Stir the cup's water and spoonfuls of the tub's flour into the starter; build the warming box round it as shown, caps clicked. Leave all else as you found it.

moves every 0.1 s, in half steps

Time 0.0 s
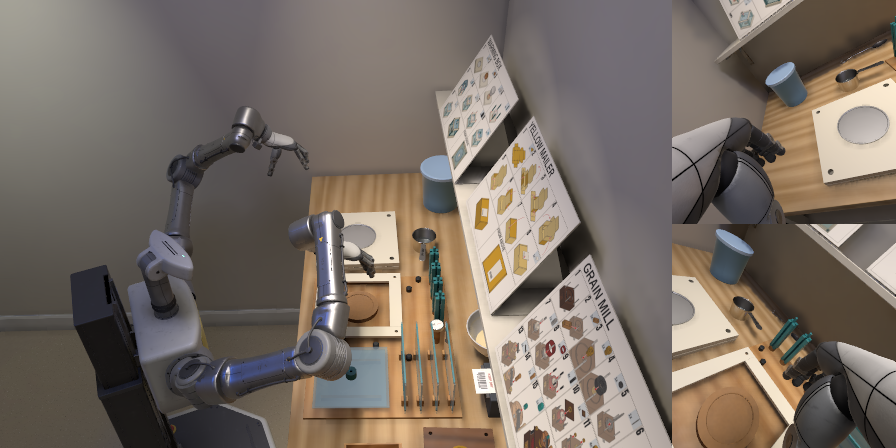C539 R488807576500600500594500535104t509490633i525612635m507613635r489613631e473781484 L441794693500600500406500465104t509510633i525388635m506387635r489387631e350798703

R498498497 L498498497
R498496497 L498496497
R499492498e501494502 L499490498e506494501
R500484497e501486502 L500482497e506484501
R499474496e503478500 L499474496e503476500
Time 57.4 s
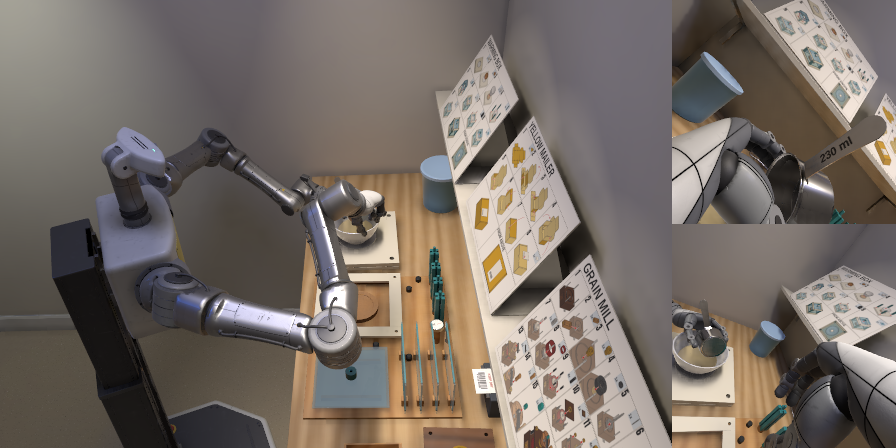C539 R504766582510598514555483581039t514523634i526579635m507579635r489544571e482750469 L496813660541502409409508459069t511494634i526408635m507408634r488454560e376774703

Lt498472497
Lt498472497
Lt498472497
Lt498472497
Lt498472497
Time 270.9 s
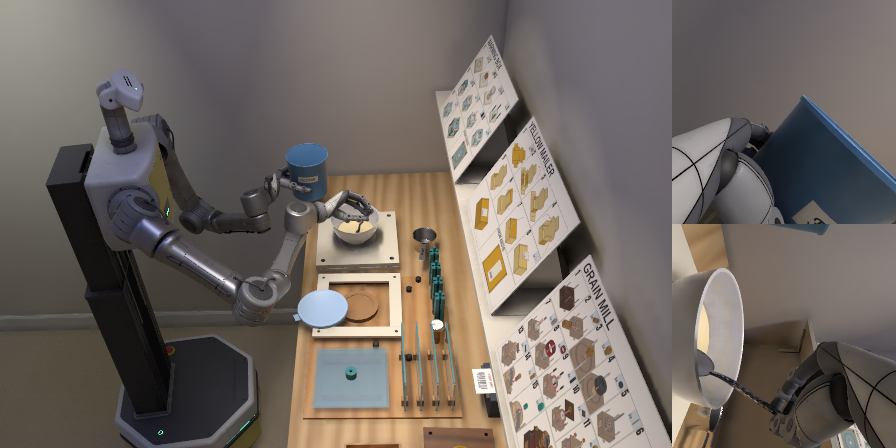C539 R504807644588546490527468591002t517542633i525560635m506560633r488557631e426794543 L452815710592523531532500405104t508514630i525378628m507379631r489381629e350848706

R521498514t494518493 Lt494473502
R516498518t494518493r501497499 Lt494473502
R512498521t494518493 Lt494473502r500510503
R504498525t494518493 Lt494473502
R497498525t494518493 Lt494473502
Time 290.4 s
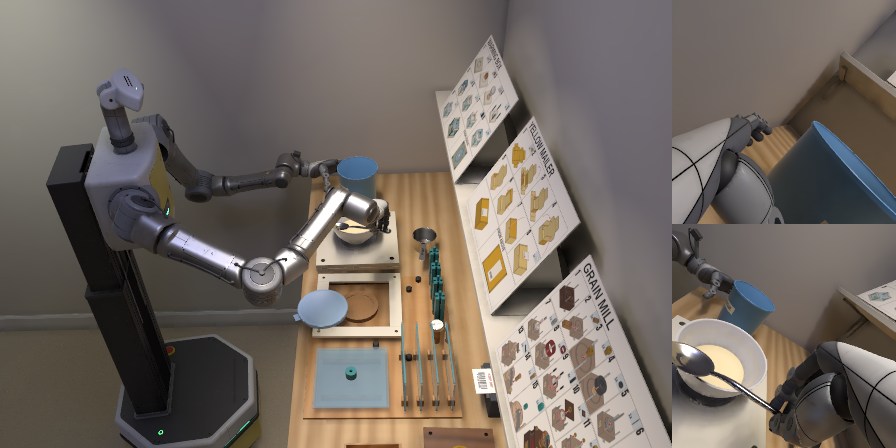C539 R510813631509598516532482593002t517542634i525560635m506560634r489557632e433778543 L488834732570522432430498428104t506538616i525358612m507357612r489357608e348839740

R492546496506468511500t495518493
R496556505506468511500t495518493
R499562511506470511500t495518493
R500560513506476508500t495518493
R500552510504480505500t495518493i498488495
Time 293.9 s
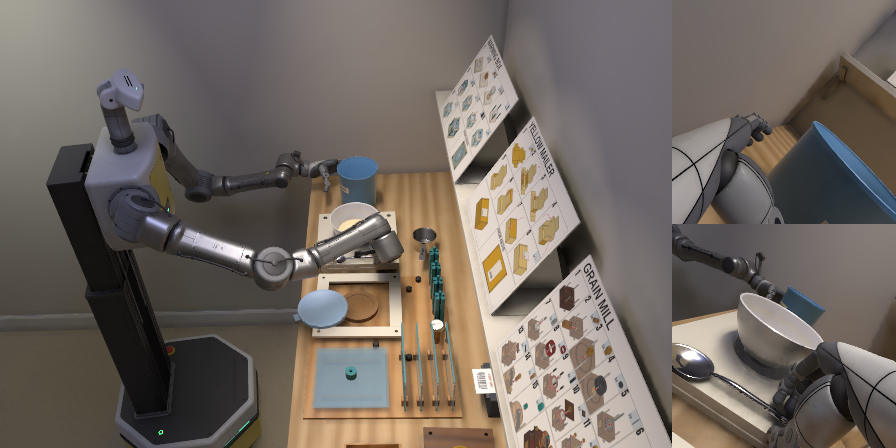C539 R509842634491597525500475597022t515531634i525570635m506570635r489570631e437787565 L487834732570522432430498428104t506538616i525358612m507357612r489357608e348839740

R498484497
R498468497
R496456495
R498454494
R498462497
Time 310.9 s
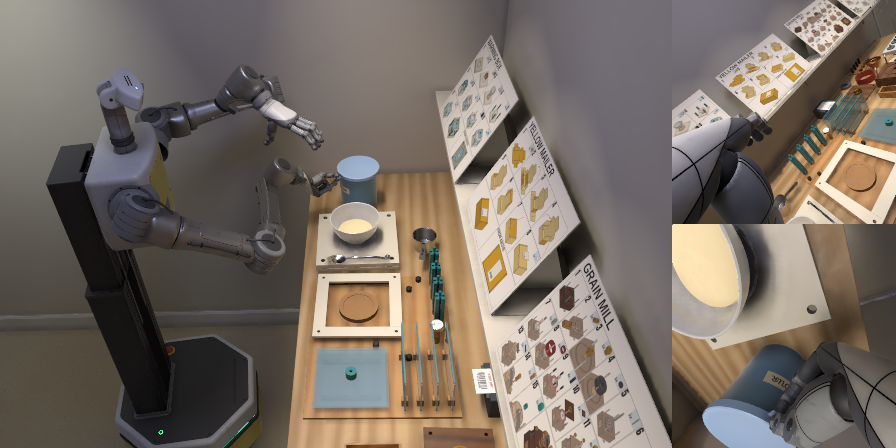C539 R480816710586498551501600503000t517543633i518559634m507549568r489546561e425806603 L451741640515598491413518546104t506538616i525358612m507357612r489357608e425742732

Rt500497500i500503500
hold
hold
Rt499498500i499502500m500500502r500499502
Rt499496501i499503501m500501504r500498505
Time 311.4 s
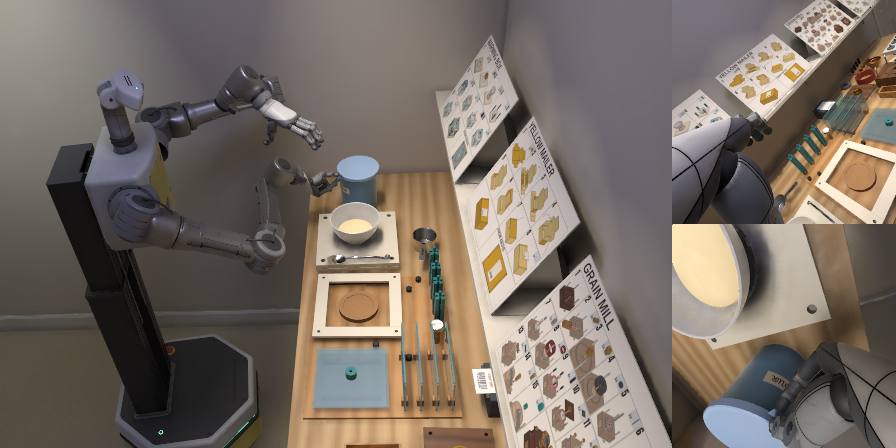C539 R480816710586498551501600503000t517540633i518562634m507549568r489546561e425805603 L451741640515598491413518546104t506538616i525358612m507357612r489357608e425742732

Rt499496501m500499505r500499506
Rt499496501i499502501m500498508r500499506
Ri499502501m500499505r500499506 Lt500497501i500499500
Rm500501504 Lt503474514i501496499m500496501r500499500
Rm500500502 Lt509430521i502493497m499487501r498497501
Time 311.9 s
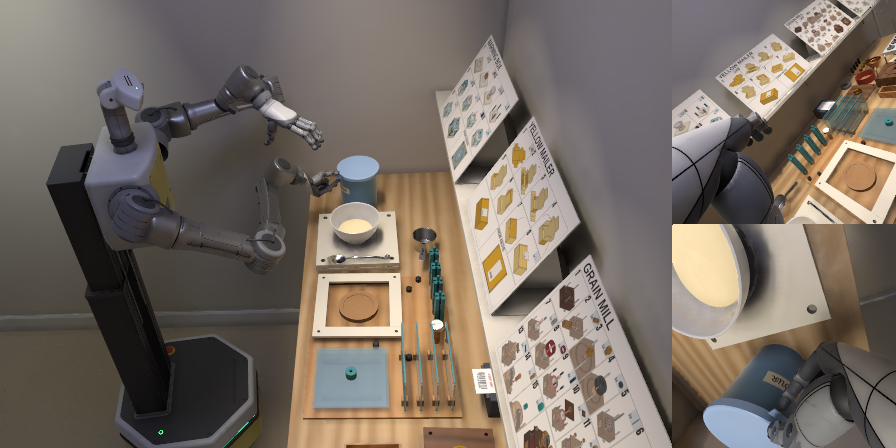C539 R480816710586498551501600503006t516535634i517567635m507548576r489544570e425806603 L451741640515598491413518546104t506533619i525356611m507356612r489356608e425742732

Rm500500502 Lt517391506i503493497m498481500r495491499
Rm499500502 Lt520391481i503492495m498480493r493486494
Rm499500502 Lt516420465m499493499r494492498
Li501497497m500500502r497499502
Rm500499501 Lt503486488i499503504m500505506
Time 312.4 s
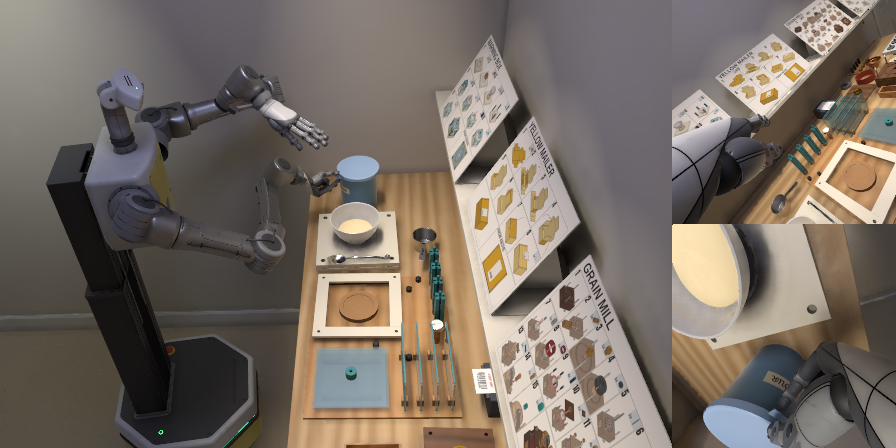C539 R480816710586498551501600503006t516535634i517567636m506548579r489544571e425806603 L451741640515598491413518546045t529401607i529345605m505335610r481343605e425742732

Lt500502498i493525521m499523517r500508508
Lt497520499i489560533m499580519r502552523
Lt494539490i491587526m501605487r506598502
Lt494549483i496574510m502586456r508599461
Li501549498m504540450r506559447
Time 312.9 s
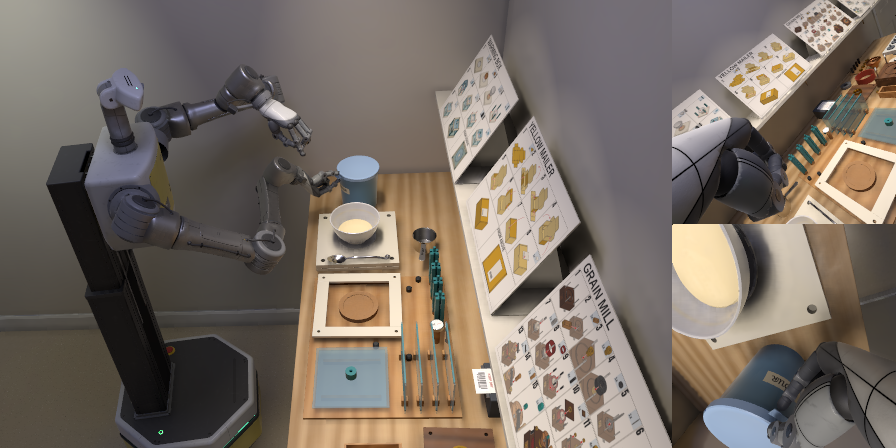C539 R480816710586498551501600503006t516535634i517567635m507547580r489544571e425806603 L451741640515598491413518546000t524436602i516422639m505443608r487441612e425742732

Li502524496
Lt500503497
Lt500502499i500504499m500501497r500500493
R489498493 L506502501t500501499
R475498484 L519508511498504497500
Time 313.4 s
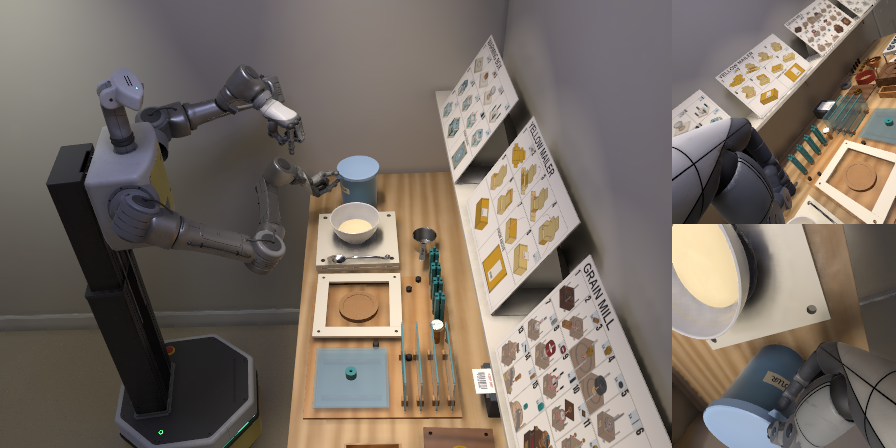C539 R479816709586498551501600503006t516535634i517567635m507547580r489544571e425806603 L452742641515598491413518546000t523452588i518448635m506453580r489457573e425742733

R458498472 L536514520492506493500
R442498461504502502500 L553522529488508491500
R443498453509506508500 L570530534487508490500
R455492446516508518500e478538462 L581536536487506487500
R469488441520510525500 L585540535488502484500
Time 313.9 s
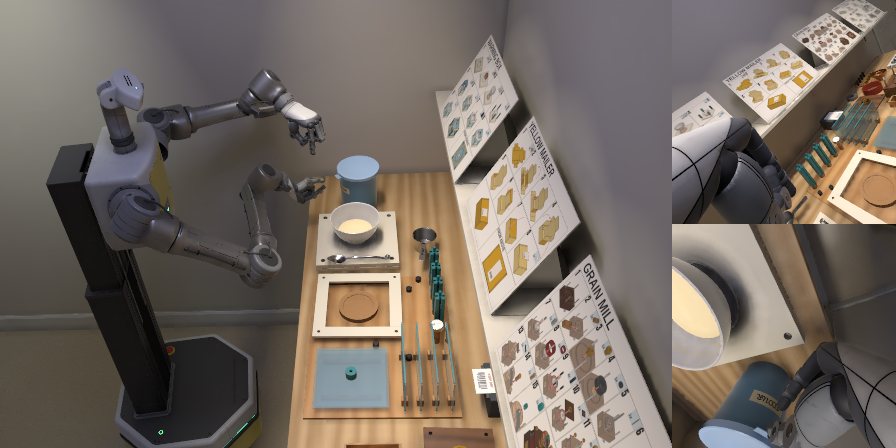C539 R467816700587499550496600508006t516535634i517567635m507547580r489544571e422813594 L466747647521596482418527550000t523452587i519448634m506453580r489457571e420757742

R480486435522512528500 L586544532486498483500
R488484433524512527500e503504445 L583546532488494481500
R496482430522514528500e508494438 L583550532490490480500
R503480429519514528500e498502446 L581552536491486479500
R508478428519514528500 L573556542492484481500
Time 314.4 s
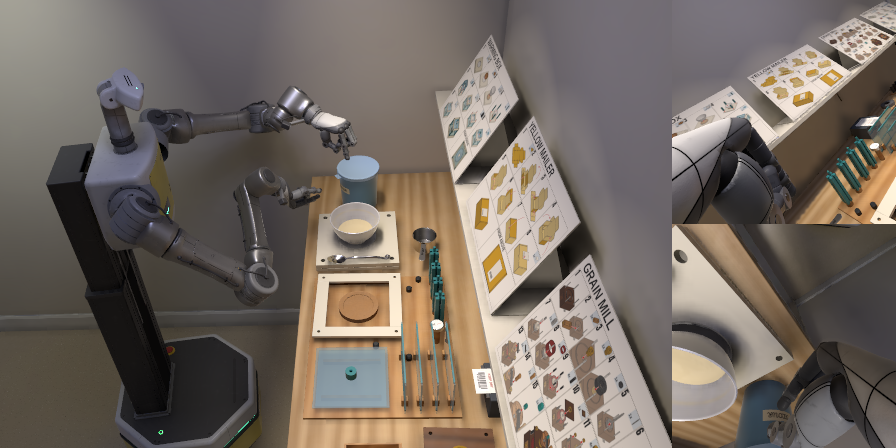C539 R464812680590515540471590531006t516535634i517567635m507547580r489544571e420817579 L493761658539588474422547541000t523452587i519448634m506453580r489457571e415775746

R509476427519514528500 L564558549491480482500
R512476427519516528500 L557558557491474482500
R513476429519516528500 L546560566492470483500
R515474428519516528500e488506461 L534560573495468486500
R514474431519518528500 L520556578495464491500
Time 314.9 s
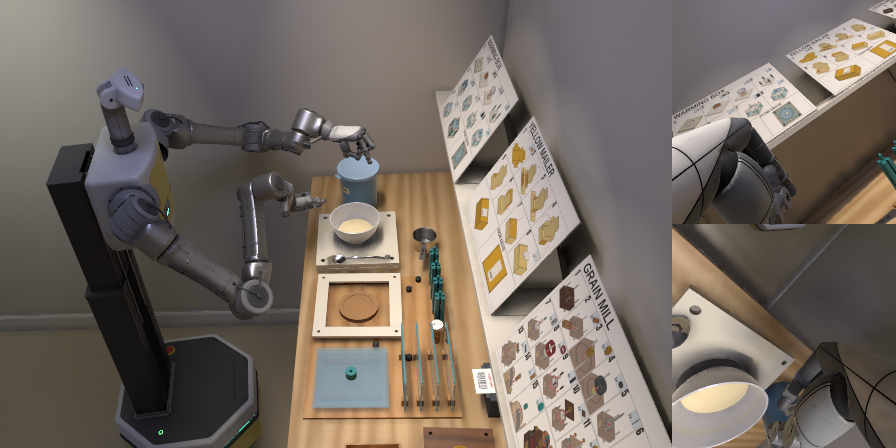C539 R467807660589532532455573552006t516535634i517567635m507547580r489544571e417818566 L509777675556580479422560519000t523452587i519448634m506453580r489457571e406795746

R514472433518518529500 L509550579496462495500
R513472432516518528500 L499542577499462498500
R511474433515518526500e495498474 L491534573500462503500
R512472435515520526500e496498478 L486530569498462507500
R511472436516520528500e498494478 L482526565499464511500
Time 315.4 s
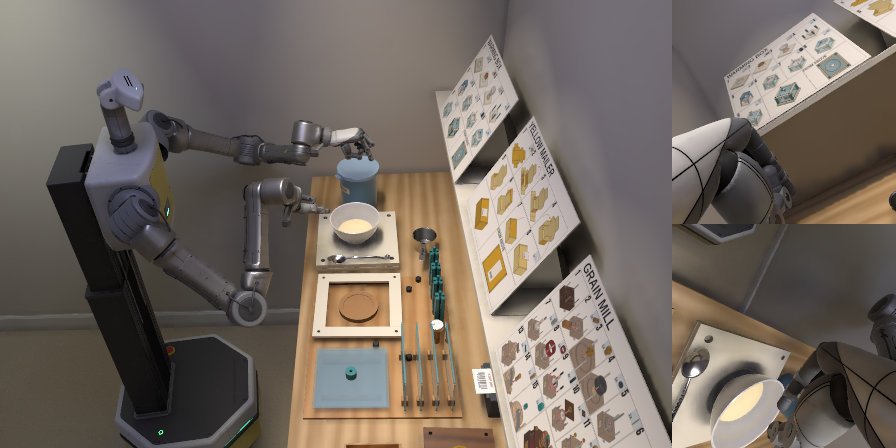C539 R470800642583550524449550570006t516535634i517567635m507547580r489544571e415818558 L509788697560580497420559490000t523452587i519448634m506453580r489457571e398807745

R509472437515520526500e498494478 L478524563501466514500
R509472437515522526500e500494480 L477526561501466517500
R508472438515522526500e499492483 L476530557500468520500
R506474439514522525500e499494483 L477532551500470523500
R503474439513524523500e500486467 L477532546498474524500
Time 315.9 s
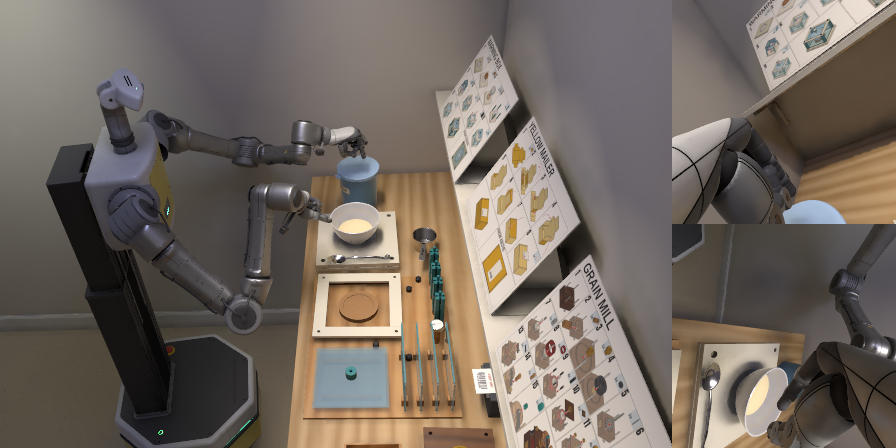C539 R472794624572566518455526586006t516535634i517567635m507547580r489544571e414816552 L503797714544589513418546466000t523452587i519448634m506453580r489457571e397808745

R503474439514526522500e499474447 L481532538497478522500
R500472442514526522500e496478452 L485526529499484518500
R497474441514526522500e494488469 L489518519500490513500
R496474442516526521500e492486463 L493510511499494508500
R497474444516526521500e488476446
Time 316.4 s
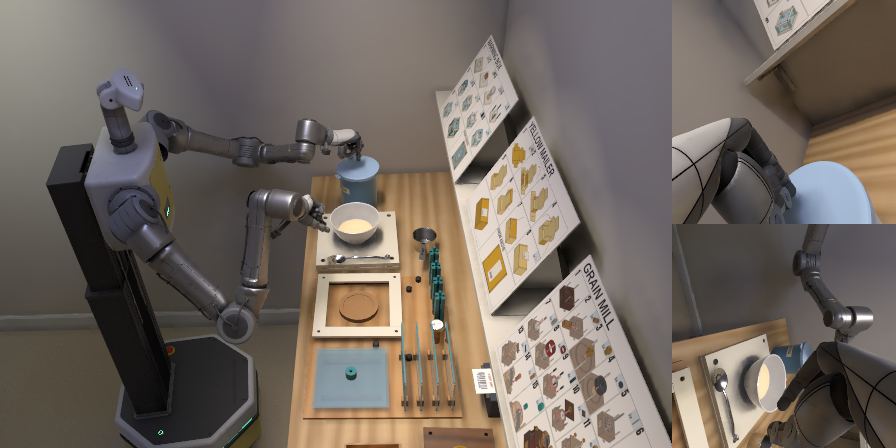C539 R472788608561578512475505597006t516535634i517567635m507547580r489544571e412812540 L499805722529594516417533455000t523452587i519448634m506453580r489457571e398808745

R496474442513526520500
R493474442513528520500
R491474446513528520500
R491476449513528520500 L497498502
R491476449512528519500e482476454
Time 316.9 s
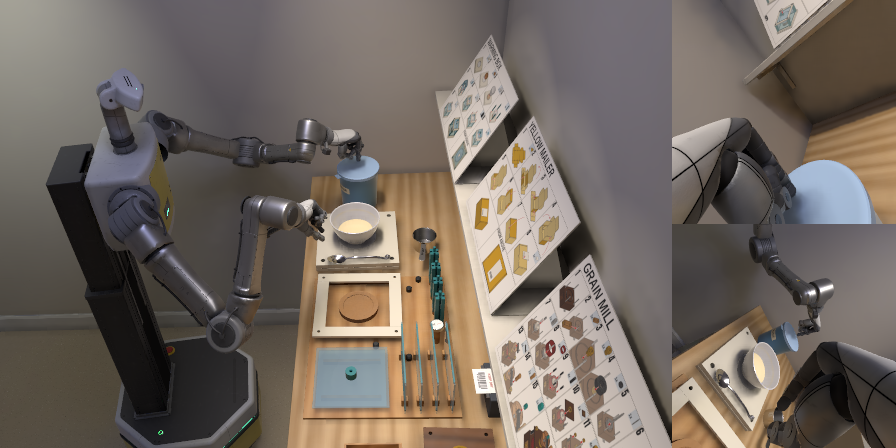C539 R470781592548588509502489599006t516535634i517567635m507547580r489544571e409807530 L499804722528595516417533455000t523452587i519448634m506453580r489457571e398808744

R491474449511530517500e479470448
R488476449512530519500
R488476451512530519500
R489476453509530518500
R489476453509530518500e481470459
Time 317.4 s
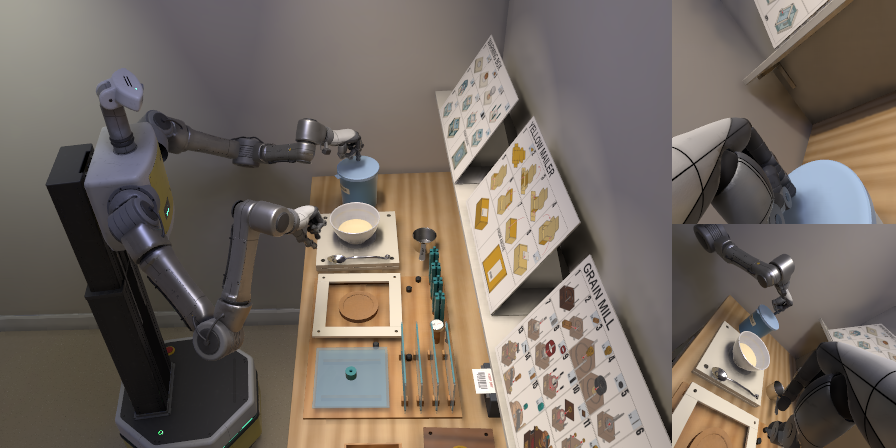C539 R467776580535593508529481594006t516535634i517567635m507547580r489544571e404802520 L499804722528595516417533455000t523452587i519448634m506453580r489457571e398808745

R487476454509530518500e474462450
R486476453511530517500
R486476453511530517500
R487478454509530518500e482474471
R489478460508528517500e475462461
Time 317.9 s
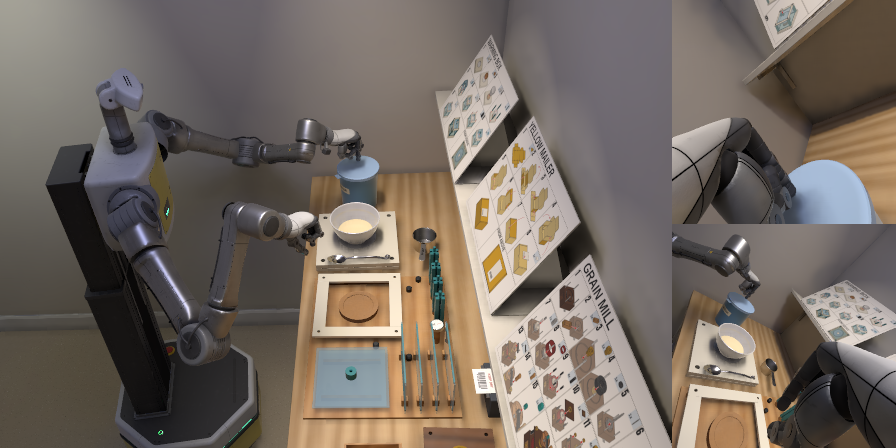C539 R464770565520598509560480577006t516535634i517567635m507547580r489544571e397794509 L499804722528595516417533455000t523452587i519448634m506453580r489457571e398808745

R489480466505524514500e473464462
R489484473505518509500e483476478
R494490482505512506500
R495494491502508503500
R496496498500504503500
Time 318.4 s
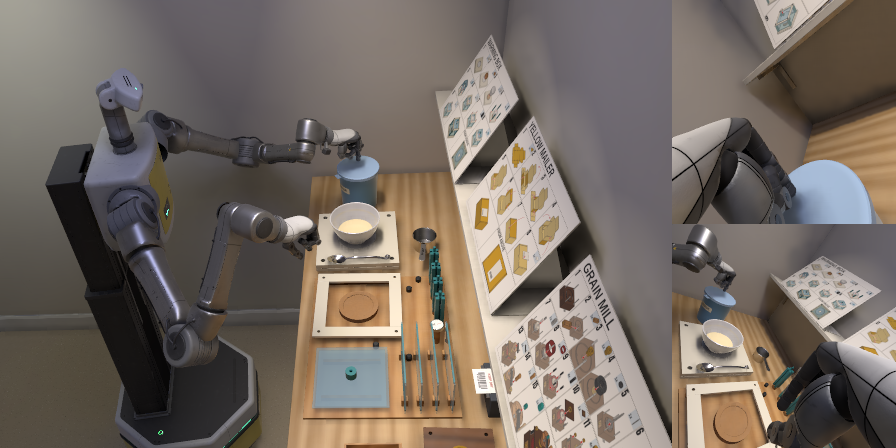C539 R462766558513598512573483566006t516535634i517567635m507547580r489544571e392788503 L499804722528595516417533455000t523452587i519448634m506453580r489457571e398808745

hold
hold
hold
R498498501
hold
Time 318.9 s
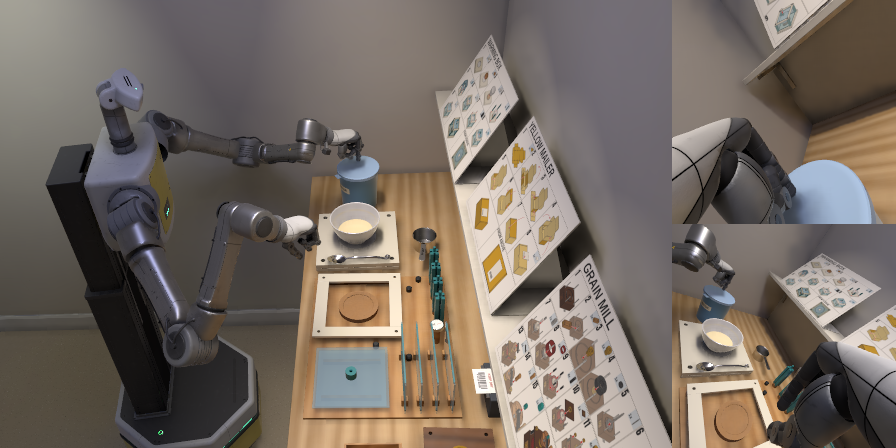C539 R462766558512599511574484566006t516535634i517567635m507547580r489544571e392787503 L499804722528595516417533455000t523452587i519448634m506453580r489457571e398808744

L498498504
L499498506
hold
hold
hold
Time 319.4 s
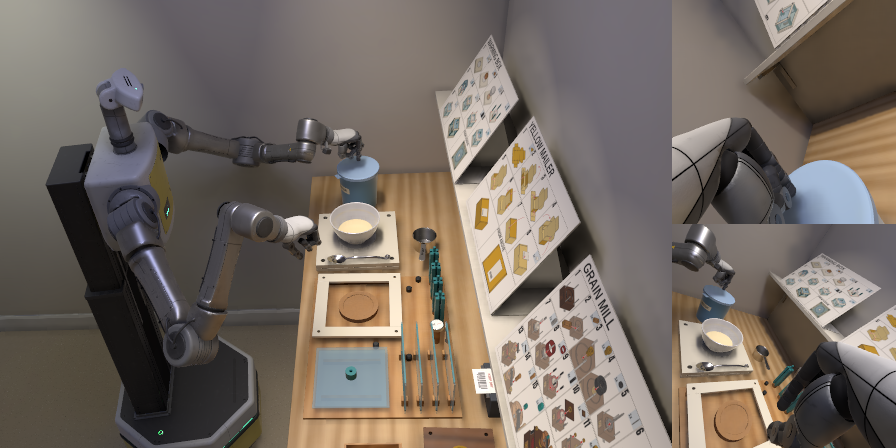C539 R462766558512599511574483566006t516535634i517567635m507547580r489544571e392787503 L499804722528595516417533455000t523452587i519448634m506453580r489457571e398807745

L497514502
L497528502
L497528502
L497522502
L496518501
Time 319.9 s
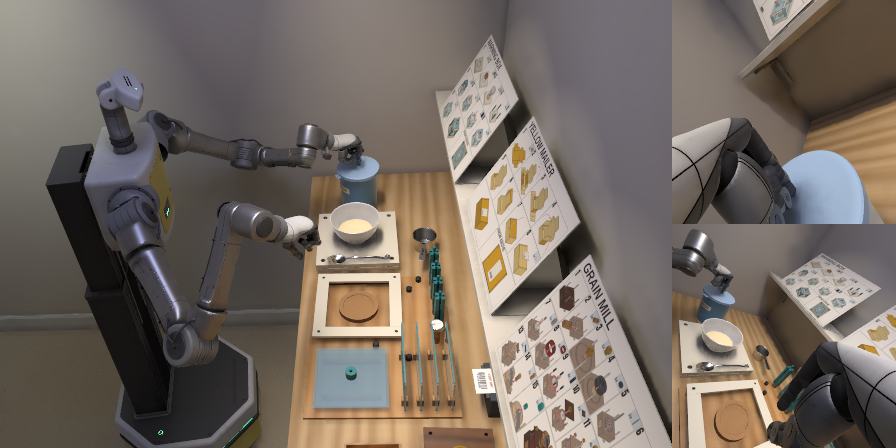C539 R462766558512599511574483566006t516535634i517567635m507547580r489544571e392787503 L499810722528595516417533455000t523452587i519448634m506453580r489457571e396810744

L497516500
L498516501e497502502
L500522503
hold
hold
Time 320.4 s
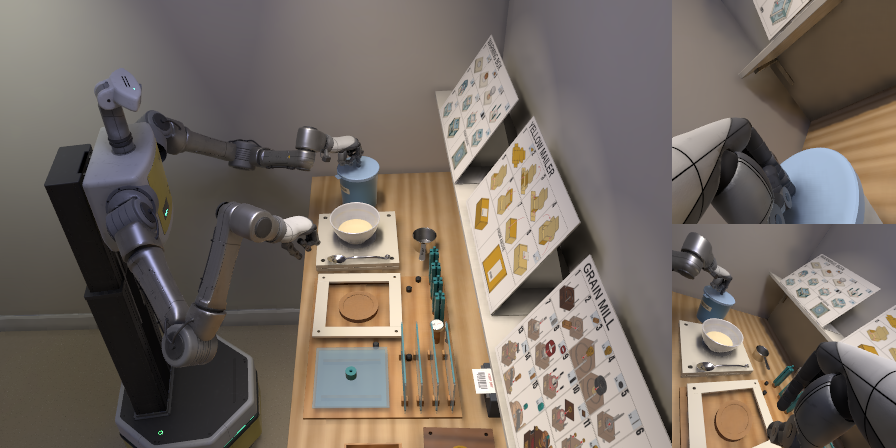C539 R461766558512599511573483566006t516535634i517567635m507547580r489544571e393787503 L499811722530594516418534455000t523452587i518447635m506453580r489457571e395811745

hold
L500520503i500502499
hold
hold
Li500501500
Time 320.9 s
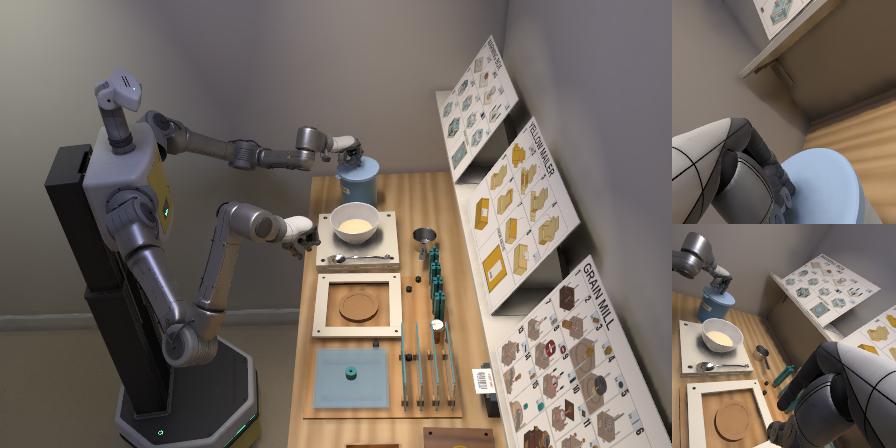C539 R461766558512599511573483566006t516535634i517567635m507547580r489544571e393788503 L499811722530594516418534455000t523452587i518447635m506453580r489457571e395811745

Li500500501
Li500501500
Li501504499
L501516504
L501500504
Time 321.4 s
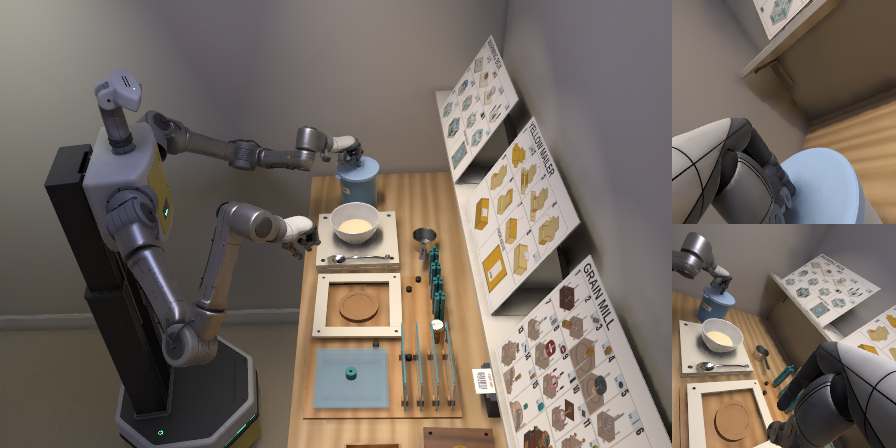C539 R461766558512599511573483566006t516535634i517567635m507547580r489544571e393788503 L499811722530594516418534455000t523452587i519447635m506453580r489457571e395811745

L500480503
L499452498i500503499
L493430491498504501500i500499500
L486424473494512502500i499498501e528466501
L481424456491520505500
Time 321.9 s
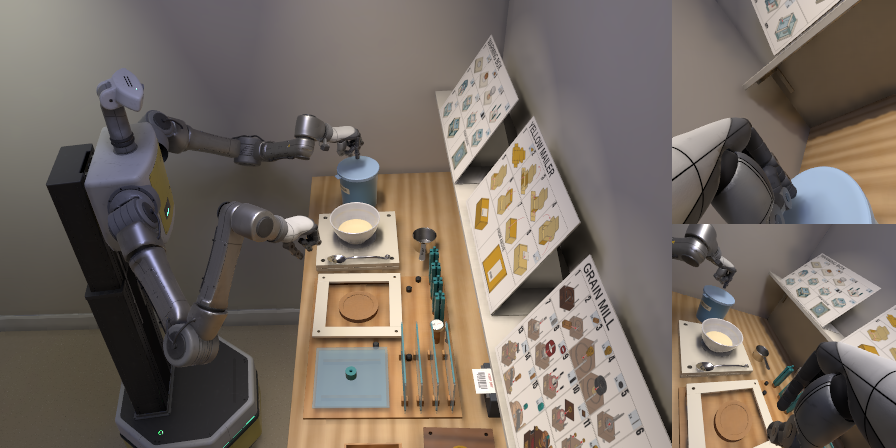C539 R462766558512599511574483566006t516535634i517567635m507547580r489544571e393788503 L499801720529595514416532456000t523452587i519450634m506453580r489457571e400805745

L475424446489526506500
L468428436488532507500
L460432432489536506500
L455438436491538505500
L451442440492538506500
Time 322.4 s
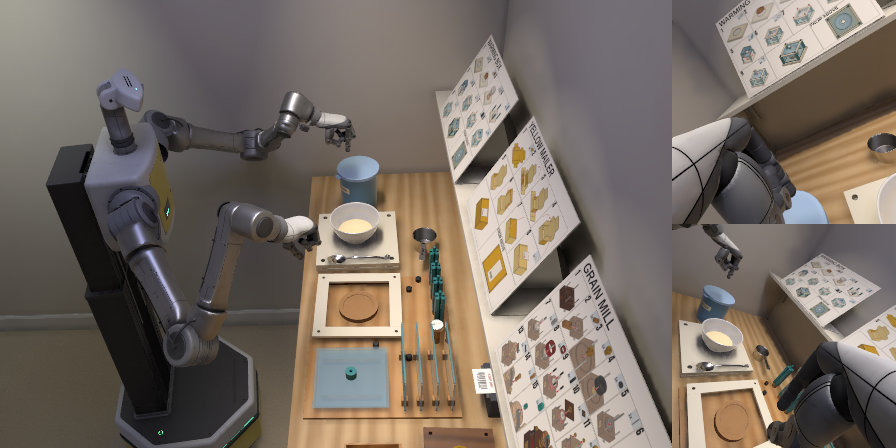C539 R462766558512599511574483566006t516535634i517567635m507547580r489544571e393787503 L489780701525597496405524483000t523452587i519448634m506453580r489457571e406799743

L450444442492538506500
L450446442494538505500e517470499
L450444442495540504500e514448525
L449440441497540502500e512428541
L448438437497538502500e516420533
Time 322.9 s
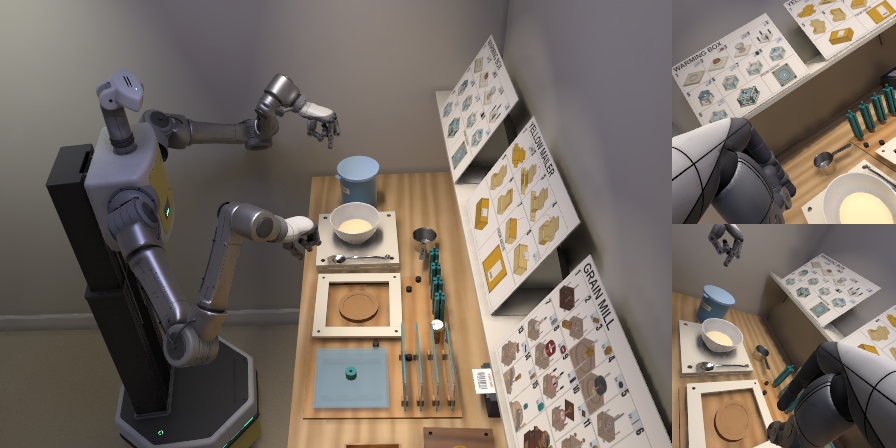C539 R462766558512599511574483566006t516535634i517567635m507547580r489544571e393788503 L476765684518597485404521517000t523452587i519448634m506453580r489457571e410787747

L446438428498536504500e523424513
L449440421500532503500e532440483
L452446416500526500500e533440474
L453450410502520499500e534430471
L453454410506514498500e536426462
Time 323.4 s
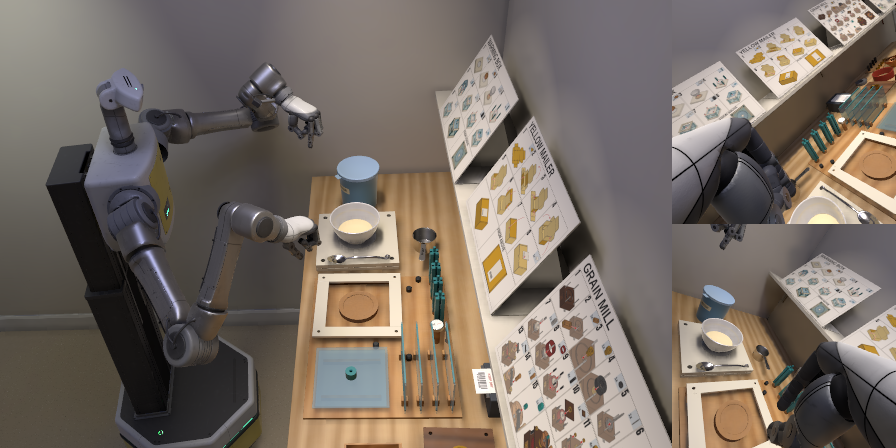C539 R462766558512599511574484566006t516535634i517567635m507547580r489544571e393787503 L464752664513598483411520541000t523452587i519448634m506453580r489457571e418768744

L453456410508510497500e534416459
L456464420508504497500e526410462
L461470434509498498500e518412468
L470478452506498498500e510430474
L478486472504498499500e505454486
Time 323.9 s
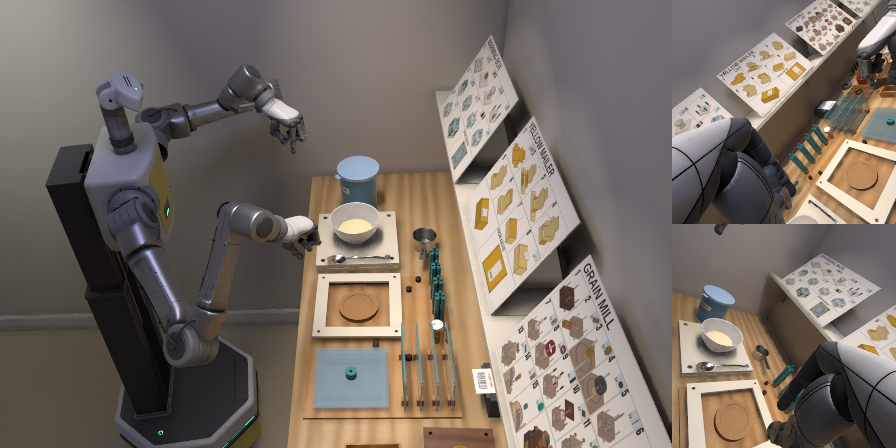C539 R462766558512599511574483566006t516535634i517567635m507547580r489544571e393787503 L452742642515598491413518546000t523452587i519448634m506453580r489457571e424744734

L489492489e501474494
hold
hold
R497498502
B501499499
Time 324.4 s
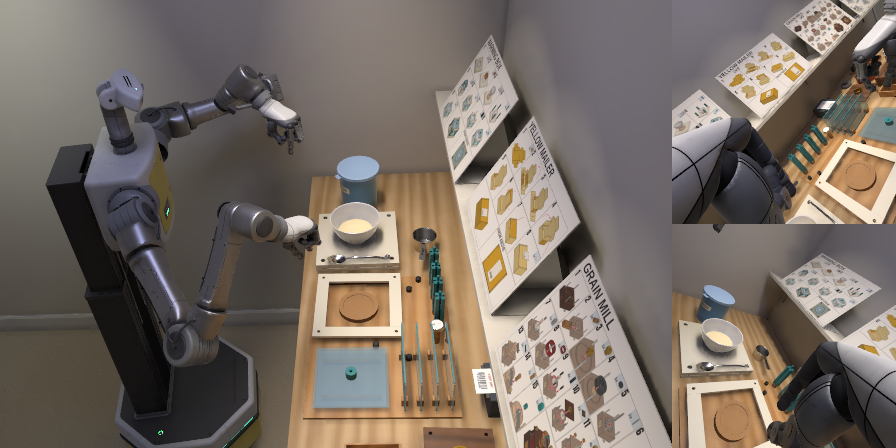C539 R462766558512599511574484566006t516535634i517567635m507547580r489544571e393787503 L451741640515599492413517546000t523452587i519448634m506453580r489457571e424740733

B505495494
B512488483
B520479471
B527471461
L503502490 B534463452
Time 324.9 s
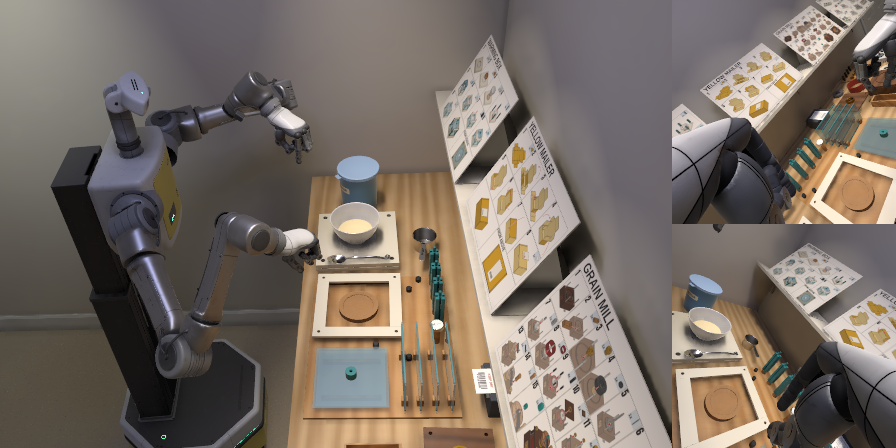C539 R464766540513599510579484559006t516535634i517567635m507547580r489544571e391787490 L460741623515598490417518553000t523452587i519448634m506453580r489457571e441741716

B538458445
B541455440
B542453438
B542453438
B540456441
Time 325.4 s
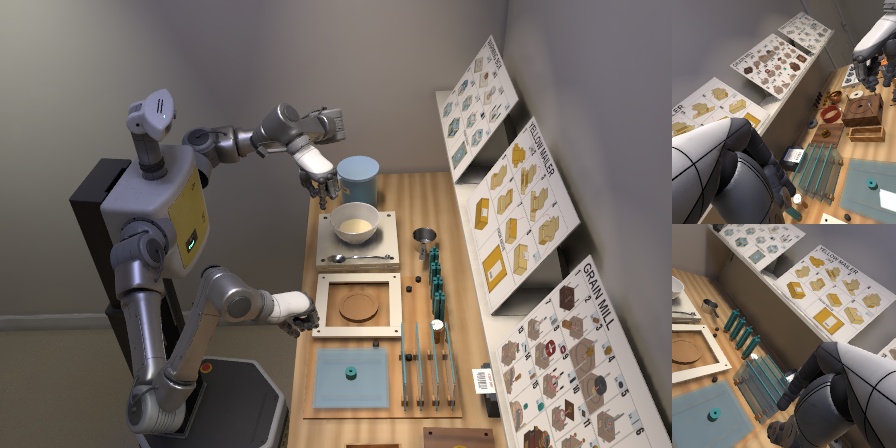C539 R463766492515599507589484542006t516535634i517567635m507547580r489544571e379787454 L475741573512599488429517569000t523452587i519448634m506453580r489457571e479740664

B536460447
B531465454
B525473464
B518482475
B509491487
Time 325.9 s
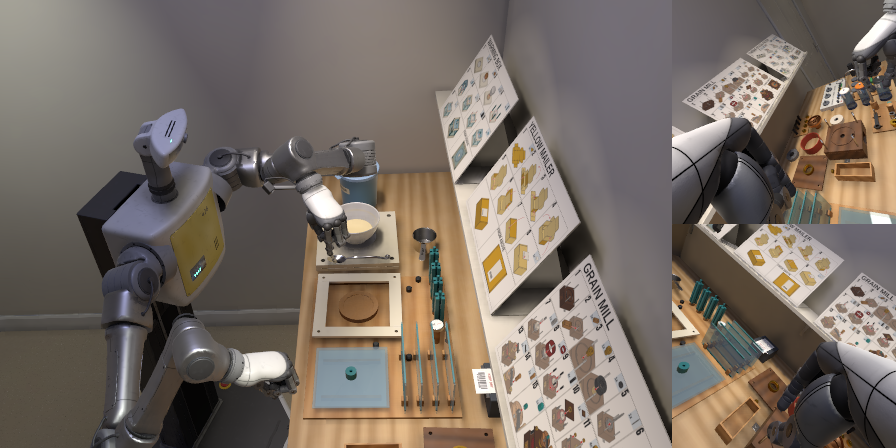C539 R453767450516599505595483526006t516535634i517567635m507547580r489544571e367787432 L480741527510599487443517580000t523452587i519448634m506453580r489457571e499740624

hold
hold
hold
hold
hold
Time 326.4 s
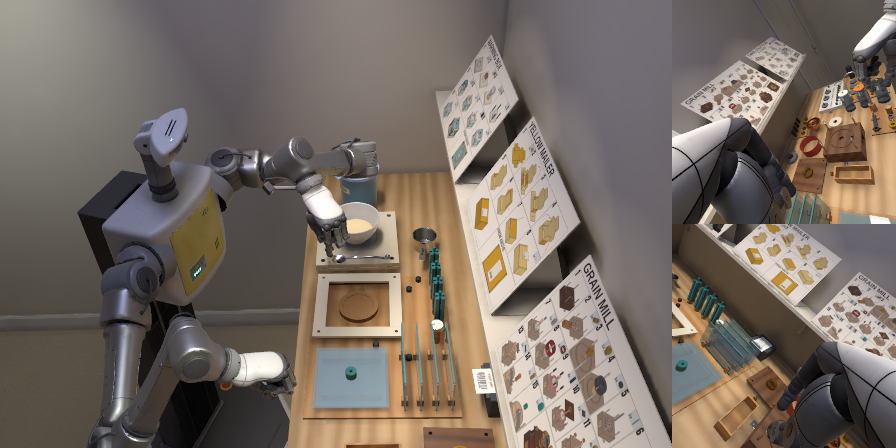C539 R453766450516599504595483525006t516535634i517567635m507547580r489544571e366787431 L480741528510598486443517581000t523452587i519448634m506453580r489457571e499741622

hold
hold
hold
hold
hold
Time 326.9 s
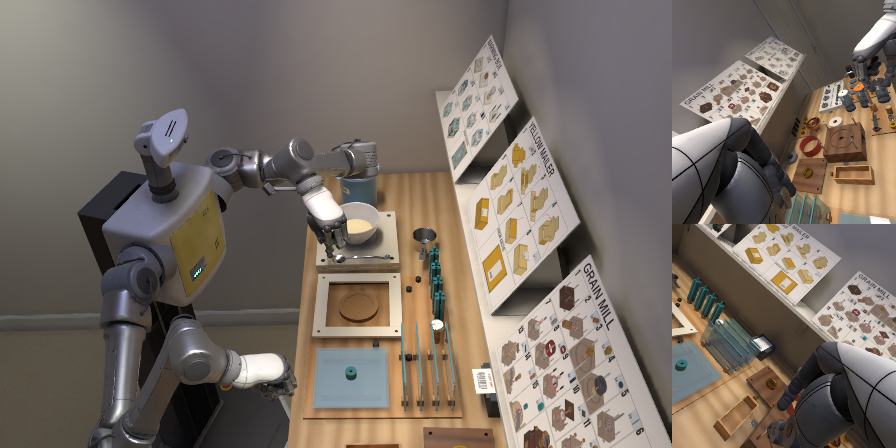C539 R453766449516599504595483525006t516535634i517567635m507547580r489544571e366787431 L480741527510598486443517581000t523452587i519448634m506453580r489457571e499741622

Lt500500503i500496501m500500501
Lt498503521i499482504m500499513r500501506
Lt492522542i500459504m499483539r499496531
Lt488546543i504451501m499458551r498472554
Lt489550526i506460497m500446539r497434551
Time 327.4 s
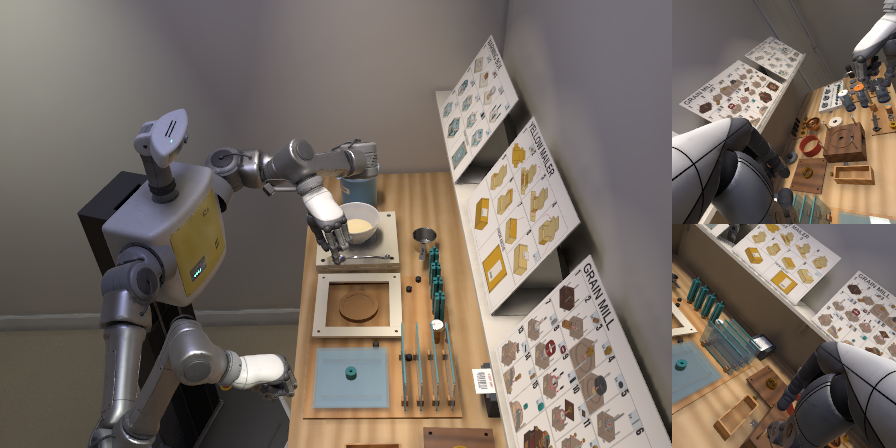C539 R453766449516599504595483525006t516535634i517567635m507547580r489544571e366787431 L480741527510599486443517581029t516470627i519411639m505439618r488454603e499741622

Lt493537507i506477496m501457517r500434528
Lt497518498i504490497
Lt499507498m501485500r502487498
Lm501496500r501499500
L503504513500502500500t500498500i500500499m500506499r500505500
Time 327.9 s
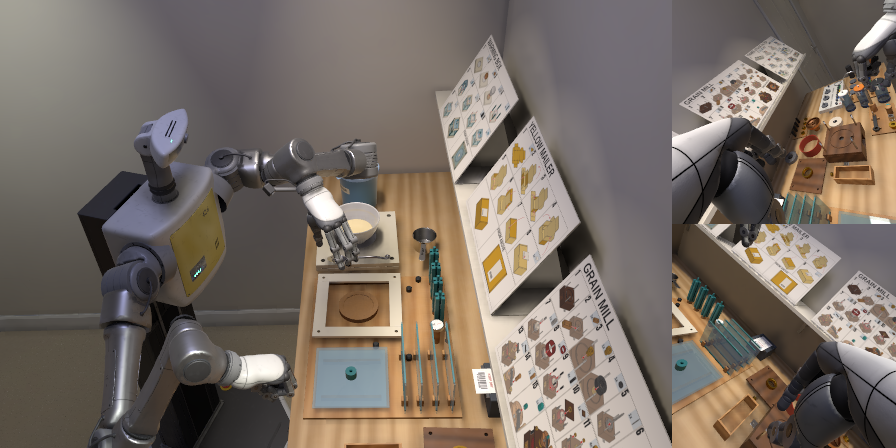C539 R453766449516599504595483525006t516535634i517567635m507547580r489544571e366787431 L480741527510599486443517581101t509508634i525392636m506392636r488389631e499741622

L510514525502506503500t501495500i500503499m500511500r500508500
L520528542502508506500t501491501i500506499m500511500r500510500
L531538559503512508500t502490500m500510500r500510500
L536548573505516509500t502490500i500507499m500510500r500511500
L539554579506518511500t502489500i500508500m500511500r500511500
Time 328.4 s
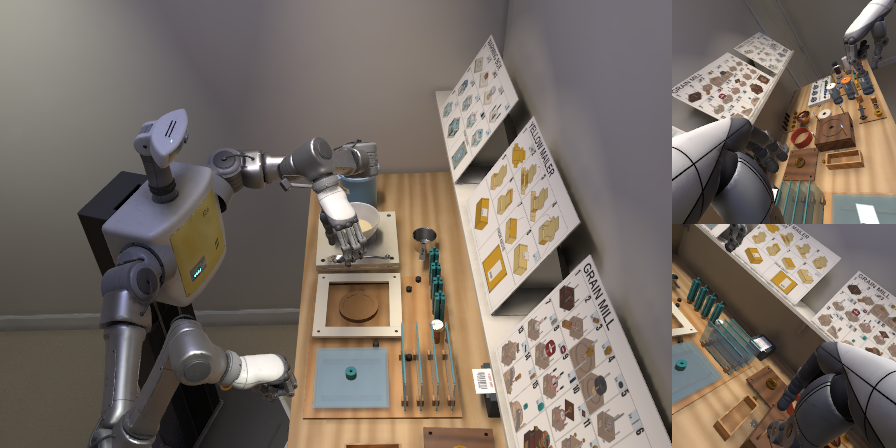C539 R453766449516599505595483525006t516535634i517567635m507547580r489544571e366787431 L487750539504599488451512586077t511497634i525400635m506408635r488403631e500751637

L538558582506518511500t502489500i500510500m500511500r500511500
L537558583506516511500t502489500i500511500m500511500r500511500
L534558585506516508500t502489500i500511500m500511500r500511500
L529560586505516506500t502490500i500511500m500511500r500511500
L528562588505514506500t502490500i500511500m500511500r500511500
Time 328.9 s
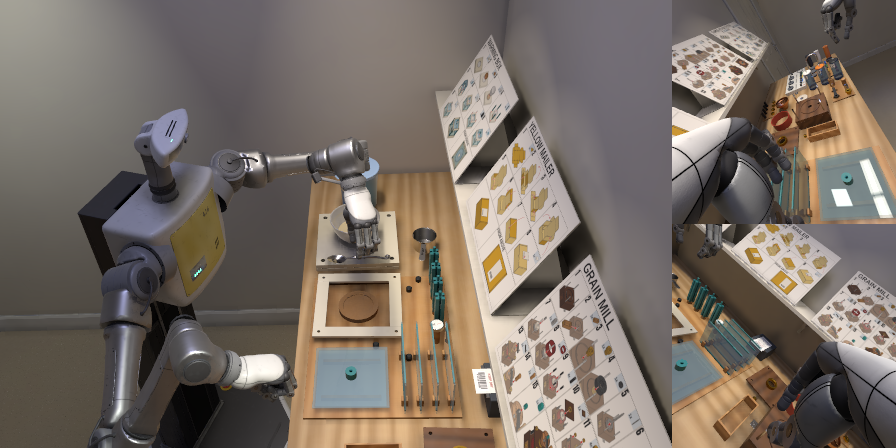C539 R453766449516599505595483525006t516535634i517567635m507547580r489544571e366788431 L496767562494600493465504594044t513480634i525416635m506425635r489421631e493765664

L523560588504514505500t501491500i500511500m500505500r500511500e457542579
L519562586502514503500t501491500i500511500m500504500r500505500
L516564586502512503500t501492500i500505500r500504500
L515562587502512503500t500497500i500505500
L513562589501512502500t500497500i500503500
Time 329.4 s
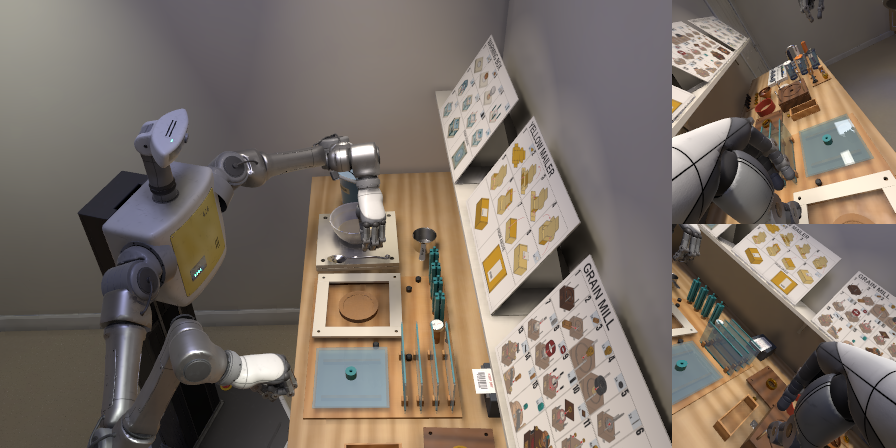C539 R453766449516599505595483525006t516535634i517567635m507547580r489544571e366788431 L502784585490599496477502597021t515468634i525429636m506432635r489431631e479774687

L512562587501510502500t500498499i500503499m500501499
L509564587501510502500t501488497i499507498m500504499
L509564587503512500500t500499500i500501500m500499500
L509564587503512500500t500496500i500502500m500501500e448516541
L508564585501510502500t500491498i500506499m500502499
